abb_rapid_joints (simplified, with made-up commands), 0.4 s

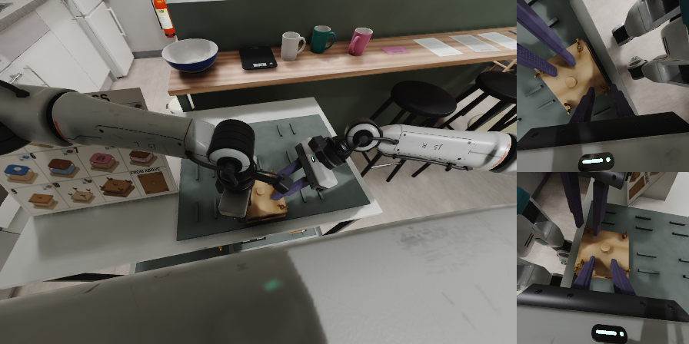R joints 60 64 -82 121 -82 47 -46, 356 -102 75, 0 66 -75, 100 0 0, 38. L joints 92 11 -103 115 -93 78 -7, 305 -6 81, -1 0 -100, -94 34 1, 40. Torso joints 375. Base. Head -10 57. Camera 137 -12 531, 53 -10 -84, -18 -98 0
T_ROB_R: MoveAbsJ [59.8,64.3,-81.9,121.1,-82.4,47.4,-46.0], v10, fine, tool0;
T_ROB_R: g_MoveTo 37.7;
T_ROB_L: MoveAbsJ [91.5,11.4,-103.0,114.7,-93.3,77.8,-6.6], v10, fine, tool0;
T_ROB_L: g_MoveTo 40.0;
Set_torso [375.5];
Set_base [0.0,0.0,0.0];
Set_head [-10.5,57.4];

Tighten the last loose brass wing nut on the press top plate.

T_ROB_R: MoveAbsJ [61.9,64.6,-80.9,122.9,-82.6,50.3,-43.0], v40, fine, tool0;
T_ROB_R: g_MoveTo 37.9;
T_ROB_L: MoveAbsJ [94.1,13.8,-100.4,116.6,-90.2,79.7,-7.6], v80, fine, tool0;
T_ROB_L: g_MoveTo 80.0;
Set_head [-10.4,57.3];
